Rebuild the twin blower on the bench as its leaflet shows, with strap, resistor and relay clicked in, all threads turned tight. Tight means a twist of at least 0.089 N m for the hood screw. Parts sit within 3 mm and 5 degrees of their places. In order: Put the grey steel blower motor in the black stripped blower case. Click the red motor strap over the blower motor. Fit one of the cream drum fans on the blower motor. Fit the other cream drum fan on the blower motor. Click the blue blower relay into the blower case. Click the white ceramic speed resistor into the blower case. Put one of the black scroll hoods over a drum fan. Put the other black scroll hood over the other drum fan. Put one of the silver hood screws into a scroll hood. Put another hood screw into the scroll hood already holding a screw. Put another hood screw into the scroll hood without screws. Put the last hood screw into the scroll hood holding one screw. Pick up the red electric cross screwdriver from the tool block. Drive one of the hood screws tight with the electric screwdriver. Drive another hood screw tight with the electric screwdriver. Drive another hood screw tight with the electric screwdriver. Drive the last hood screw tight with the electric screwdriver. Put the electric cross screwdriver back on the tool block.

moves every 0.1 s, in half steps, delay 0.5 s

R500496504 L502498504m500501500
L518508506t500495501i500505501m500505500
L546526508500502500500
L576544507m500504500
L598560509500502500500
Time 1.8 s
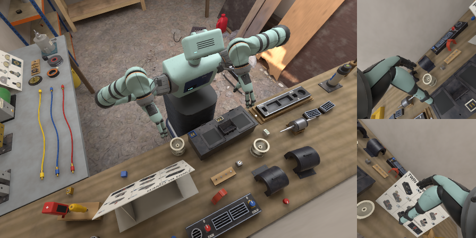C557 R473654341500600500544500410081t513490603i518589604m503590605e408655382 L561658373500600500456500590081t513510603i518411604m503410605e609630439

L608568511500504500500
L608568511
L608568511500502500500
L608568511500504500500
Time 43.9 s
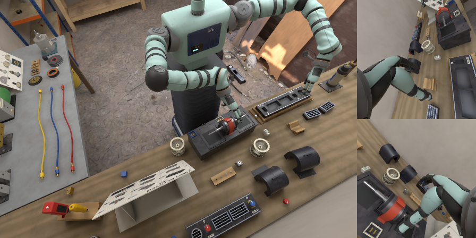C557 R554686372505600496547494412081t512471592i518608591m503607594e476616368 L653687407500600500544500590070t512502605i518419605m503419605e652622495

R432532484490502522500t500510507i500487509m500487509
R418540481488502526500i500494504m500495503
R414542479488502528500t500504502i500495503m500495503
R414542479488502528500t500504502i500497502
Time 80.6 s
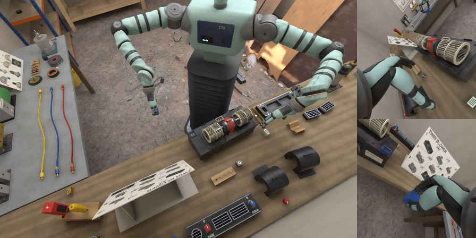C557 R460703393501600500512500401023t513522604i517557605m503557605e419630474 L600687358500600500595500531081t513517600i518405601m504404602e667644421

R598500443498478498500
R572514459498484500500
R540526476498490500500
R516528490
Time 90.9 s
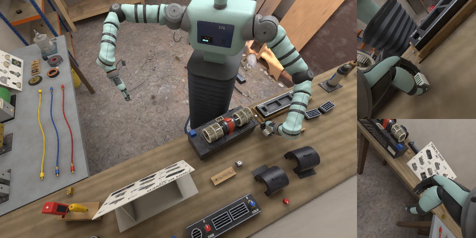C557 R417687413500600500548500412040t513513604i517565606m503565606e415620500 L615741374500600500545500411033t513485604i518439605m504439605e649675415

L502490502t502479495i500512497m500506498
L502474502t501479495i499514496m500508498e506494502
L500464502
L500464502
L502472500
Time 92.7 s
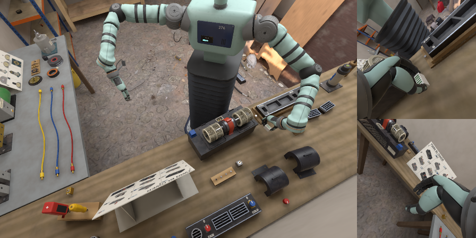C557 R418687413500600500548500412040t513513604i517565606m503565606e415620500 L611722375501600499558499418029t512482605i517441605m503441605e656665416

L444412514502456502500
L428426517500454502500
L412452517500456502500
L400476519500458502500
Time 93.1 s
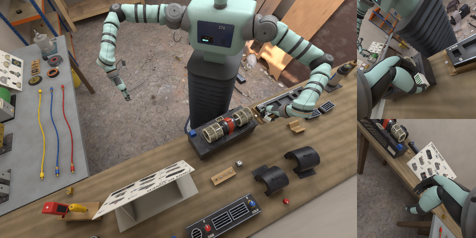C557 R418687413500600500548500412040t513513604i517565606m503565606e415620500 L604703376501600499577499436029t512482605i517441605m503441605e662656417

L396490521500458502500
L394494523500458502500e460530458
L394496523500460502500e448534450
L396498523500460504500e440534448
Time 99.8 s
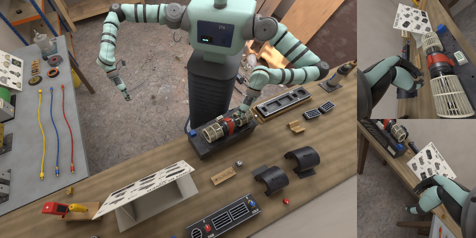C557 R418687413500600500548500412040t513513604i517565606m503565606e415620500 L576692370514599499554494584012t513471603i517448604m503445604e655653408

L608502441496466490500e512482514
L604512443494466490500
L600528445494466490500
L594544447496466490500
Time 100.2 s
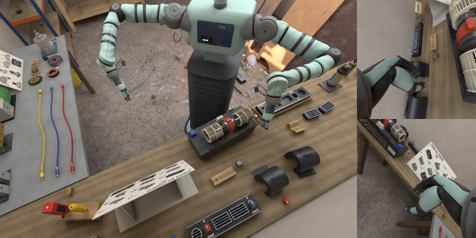C557 R417687413500600500548500412040t513513604i517565606m503565606e415620500 L596692358520598500534493594020t512477604i517444605m503444605e662646413

L588558451496466490500
L582566455494468490500
L576564459494470490500
L558550470496476492500
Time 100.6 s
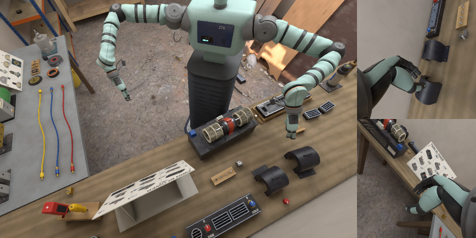C557 R417687413500600500548500412040t513513604i517565606m503565606e415620500 L622695344527596503505495600021t512478604i517444605m503444605e665642417

L538534480496484494500
L518518492
hold
hold
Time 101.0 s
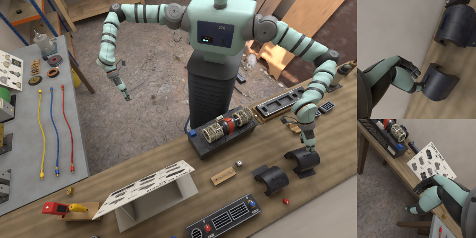C557 R418687413500600500548500412040t513513604i517565606m503565606e415620500 L640708333531595508480498598021t512478604i517444605m503444605e661652415

hold
hold
hold
hold
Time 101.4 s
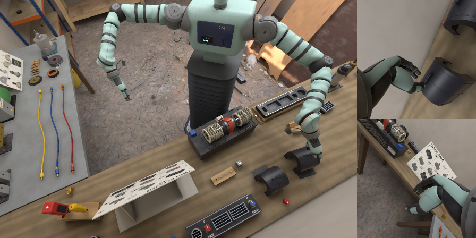C557 R418687413500600500548500412040t513513604i517565606m503565606e415620500 L645713330533594509473500596021t512478604i517444605m503444605e659656413

hold
hold
L498496502
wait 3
L504512500
L504528498500498500500
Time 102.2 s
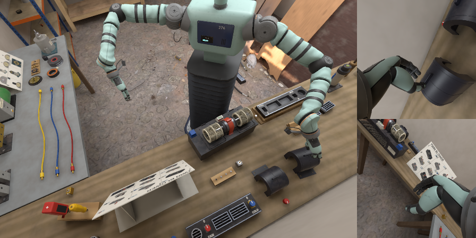C557 R418687413500600500548500412040t513513604i517565606m503565606e415620500 L645713330533594509473500596021t512478604i517444605m503444605e659656413

L502530498
L502524500500500500500
L502512502
hold
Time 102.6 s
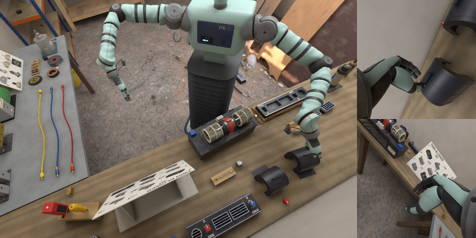C557 R417687413500600500548500412040t513513604i517565606m503565606e415620500 L645714330533594509473500596021t512478604i517444605m503444605e659656413

hold
Lt500495500i500504500m500505500
hold
Lt500495500m500505500
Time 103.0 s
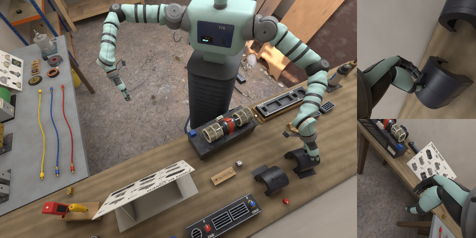C557 R418687413500600500548500412040t513513604i517565606m503565606e415620500 L645720329533594510473500596021t512478604i517444605m503444605e657659413

Lt500495500i501505500m500506500
Lm500505500
L500500502t501495500i500506500m500506500
Lt501500500i500507500m500506500
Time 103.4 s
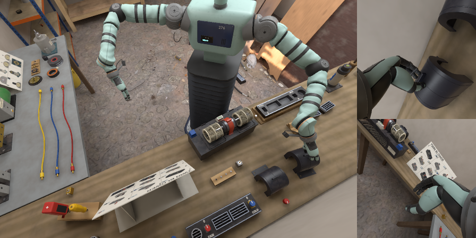C557 R417687413500600500548500412040t513513604i517565606m503565606e415620500 L645720329533594509473500596018t512476604i517445605m503446605e657660413

Li500508499
Li500510498
Lt500494499i500507498m500501499
Lt501488497i499508497m501502498
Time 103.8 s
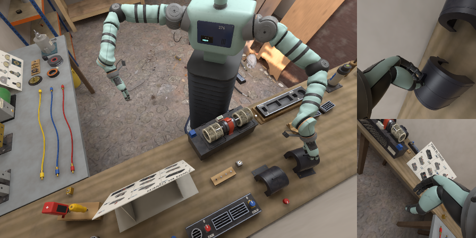C557 R417687413500600500548500412040t513513604i517565606m503565606e415620500 L645720329533594509473500596010t512472605i518447606m503452606e657660413

Lt501483495i499511496m501503498
L502494502t502483495
L502480502m500503499
L502466500t501488496i500503499m500506497
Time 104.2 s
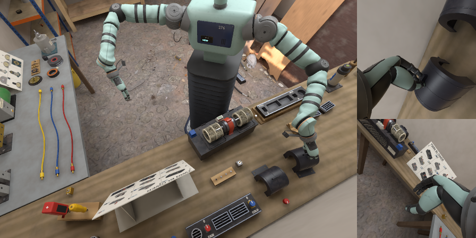C557 R417687413500600500548500412040t513513604i517565606m503565606e415620500 L645720329533594509473500596007t512474605i518450606m503458605e657660413

L502462502t499491497i500502499
L500470504i500503499
L500482502t499490497i500505498
Lt499488496i500506498m500506497
hold
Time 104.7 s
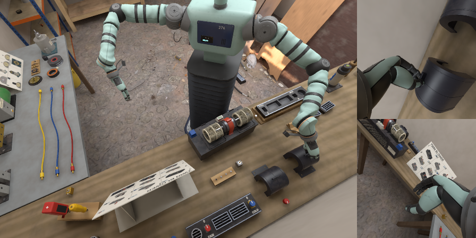C557 R418687412500600500548500412040t513513604i517565606m503565606e415620500 L645716329533594509473500596001t514470605i517455605m504457605e658658413

hold
L488478506500514500500
L472456512500532502500
L460436516500546502500
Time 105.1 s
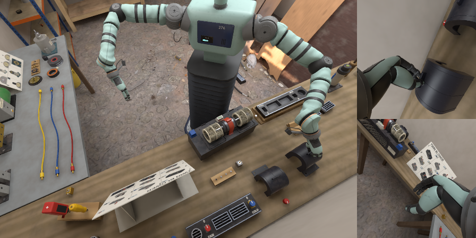C557 R417687413500600500548500412040t513513604i517565606m503565606e415620500 L645713329533594509473500596001t514470605i518455605m503457605e658656413

L452424520500556502500
L446418520500562502500m501507496
L446416518500562504500
L448416518500562504500
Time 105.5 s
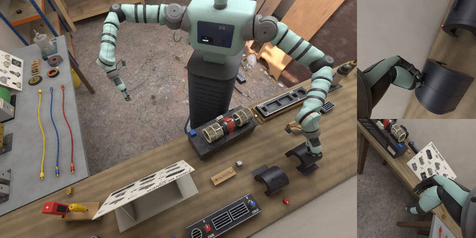C557 R418687412500600500548500412040t513513604i517565606m503565606e415620500 L642709330533594506484500599001t513470605i518455605m503458605e661652415

L448418518500562504500
L448418518500562504500
L448418518500562504500t498488496
L444424520500562504500
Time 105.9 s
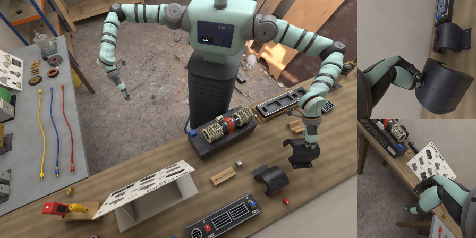C557 R418687413500600500548500412040t513513604i517565606m503565606e415620500 L633694333532594492523500597001t513470605i518455605m503458605e666642418

L440432520500562502500
L434446520500562504500
L428462523500562504500
L418478525500562504500
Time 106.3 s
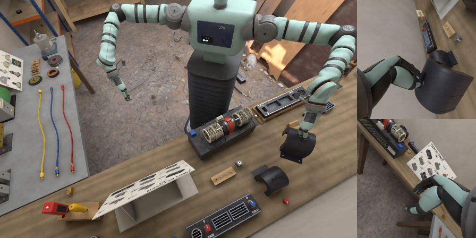C557 R418687413500600500548500412040t513513604i517565606m503565606e415620500 L621677336524595479564501577001t513470605i518455605m503458605e668626422

L412490527500564504500
L410496527500564504500
L408496527500562502500
L408496527500560502500
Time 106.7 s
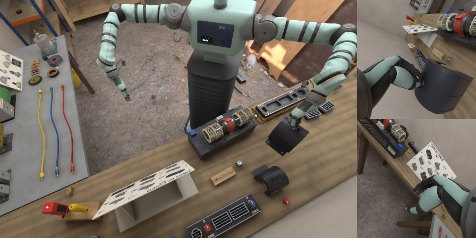C557 R418687413500600500548500412040t513513604i517565606m503565606e415620500 L605664341509595470594502535001t513470605i518455605m503458605e666627419

L410496527500562504500
L410498527500562504500t497488495i500504498m501508495
L410502527500560504500
L412506525498560502500
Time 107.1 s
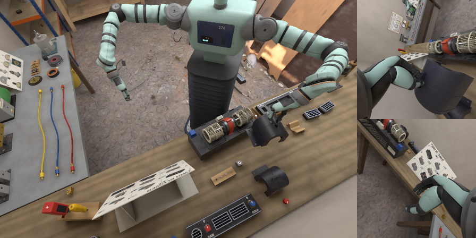C557 R418687413500600500548500412040t513513604i517565606m503565606e415620500 L585663346492595470599504488001t513470605i518455605m503458605e658639407

L412508525498560502500
L412508525500560504500
L412508525500560504500
L416508525498556502500
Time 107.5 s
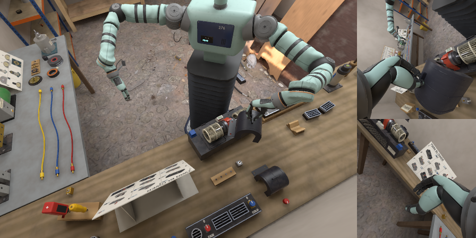C557 R417687413500600500548500412040t513513604i517565606m503565606e415620500 L564664352477595477583506444001t513471604i518455605m503458604e642645394

L426510523498550502500
L452518514498532502500
L482526508498514500500
L500518504
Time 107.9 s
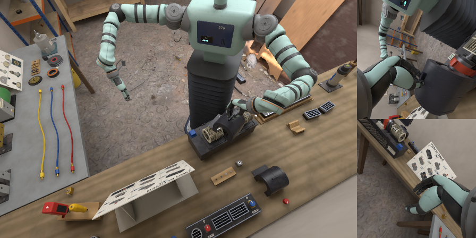C557 R417687413500600500548500412040t513513604i517565606m503565606e415620500 L547666357468594488553507416001t512471604i518455605m502458604e626647386

hold
hold
hold
hold
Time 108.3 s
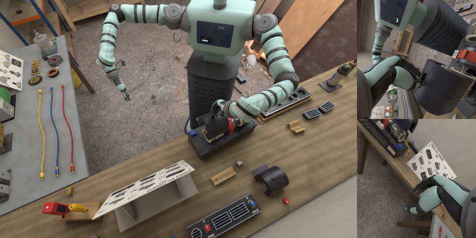C557 R417687413500600500548500412040t513513604i517565606m503565606e415620501 L532671361465594498524507403001t512471604i518455605m502458604e606647382

L504502502502498496500
L508510504502494494500
L508528504502494494500t497487496i499503499
L506544504
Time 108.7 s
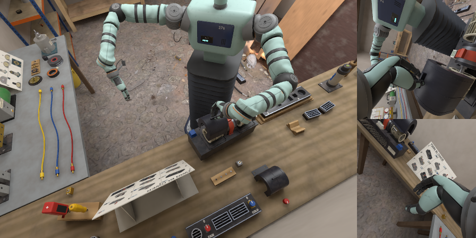C557 R417687413500600500548500412040t513513604i517565606m503565606e415620501 L533672361465594498524507403001t512471604i518455605m502458604e606648382

L504554502500498498500
L504556502
L502548502500500500500
L502534502
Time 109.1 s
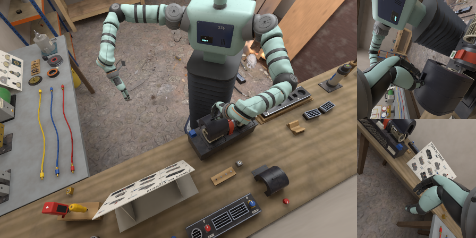C557 R417687413500600500548500412040t513513604i517565606m503565606e415620501 L533674361468595498527507404001t512471604i518455605m502458604e606648382

L504522502
L504514502
L502506502
hold
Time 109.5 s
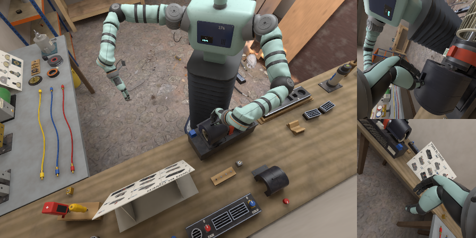C557 R417687413500600500548500412040t513513604i517565606m503565606e415620500 L533688361470595498528507404001t512470605i517455605m502458604e606656384

hold
hold
hold
hold
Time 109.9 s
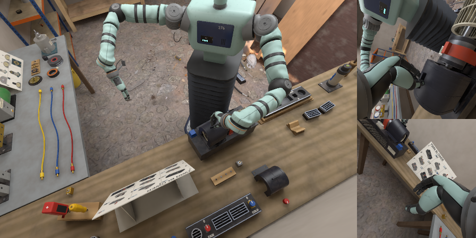C557 R417687413500600500548500412040t513513604i517565606m503565606e415620501 L533692361470595498528507404001t512470605i517455605m502458604e605658385

hold
L506496502
hold
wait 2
L502498502500502498500
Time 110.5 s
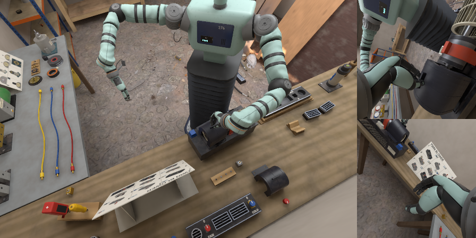C557 R417687413500600500548500412040t513513604i517565606m503565606e415620501 L533692361470595498528507404001t512470605i517455605m502458604e605658385

L502502502498506496500
L502506502
L502510502498504498500
L502512502
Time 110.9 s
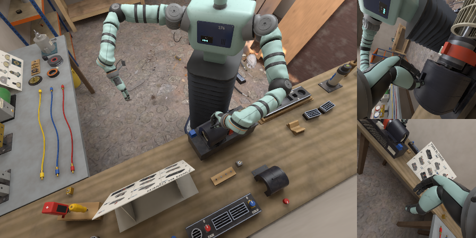C557 R417687413500600500548500412040t513513604i517565606m503565606e415620501 L534692361470595498528507404001t512470605i517455605m502458604e606658385

L504510502
L504506502
hold
hold
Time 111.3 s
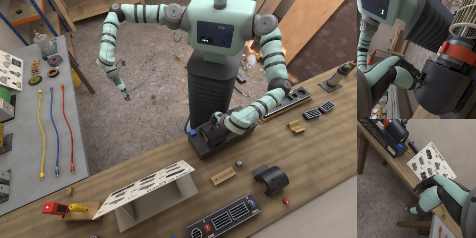C557 R417687413500600500548500412040t513513604i517565606m503565606e415620500 L534694361472596498525506403001t512470605i517455605m502458604e604658385

hold
hold
Lt498494498i500502499m501504498
Lt500501500i500501500m500501500
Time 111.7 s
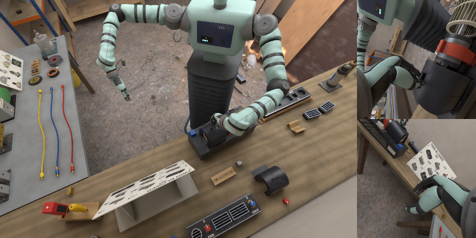C557 R417687413500600500548500412040t513513604i517565606m503565606e415620501 L534696362472596498524505403001t512470605i517455605m502458604e604659385

Li500499500m500499500
Lt500502500i500498500m500498500
Lt500502500i500497500
Lt500503500i500497500m500498500
Lt500504500i500493500m500491500
Lt501502500i501492500
Li501492500m501493500
Li501498501
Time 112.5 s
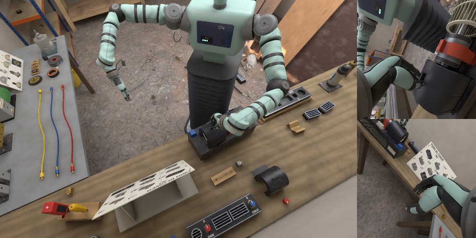C557 R417687413500600500548500412040t513513604i517565606m503565606e415620500 L534696362472596498524505403004t512472605i517453605m502456605e604659385

Li500501501
hold
hold
L510474496502492500500t500502499i500499499m500497500
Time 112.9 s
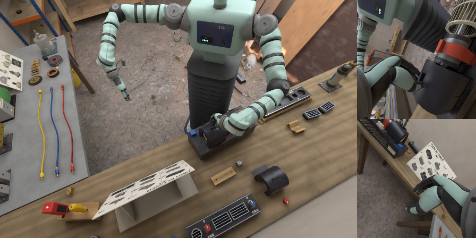C557 R417687413500600500548500412040t513513604i517565606m503565606e415620500 L534696361472596498524505403016t512476605i517446605m502448605e604659385

L518454488502480500500t500502500
L534462476504462502500
L548478468508446502500i500499500
L554484462510438502500
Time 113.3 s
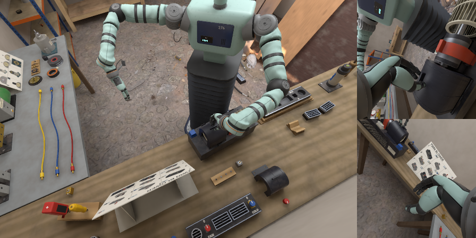C557 R417687413500600500548500412040t513513604i517565606m503565606e415620500 L534696361472596498524505403017t513476605i518445606m503446605e604659385

L554486460510436502500
L552486462508438502500
L550486462508438504500
L550488460508438504500
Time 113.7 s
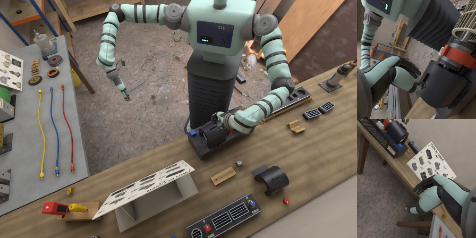C557 R417687413500600500548500412040t513513604i517565606m503565606e415620500 L537690358473596495539507408021t512477605i518444605m503444605e610657385

L552492460508438502500
L552494462508438502500
L552496462508438502500
L552496460508438502500
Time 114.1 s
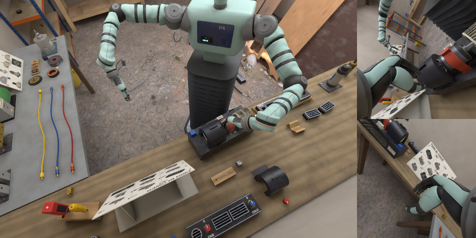C557 R417687413500600500548500412040t513513604i517565606m503565606e415620500 L548687349475596490577513437021t512478605i518444605m503443605e624658389

L550496460508438502500
L550498460508436502500
L550500462508436500500
L550502462508438500500
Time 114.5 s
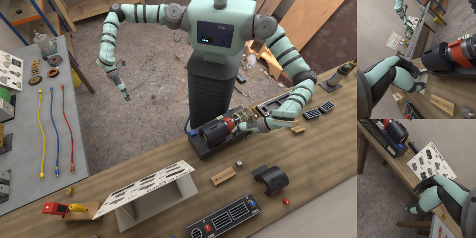C557 R417687413500600500548500412040t513513604i517565606m503565606e415620500 L561686338481597485598517487021t512478605i518444605m503443605e638657395

L546506462508438502500
L544516466508438502500
L542526468508438500500e496508500
L538536470508436500500
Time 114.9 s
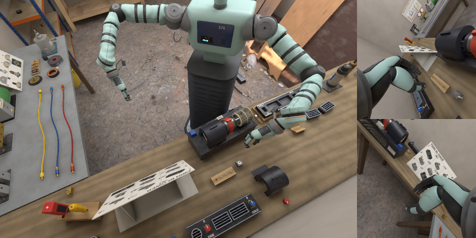C557 R417687413500600500548500412040t513513604i517565606m503565606e415620500 L570685330486598484594518529021t512478605i518444605m503443605e644654398

L536542470508436500500
L534544472508438500500
L536544472508436498500
L536546472508436498500
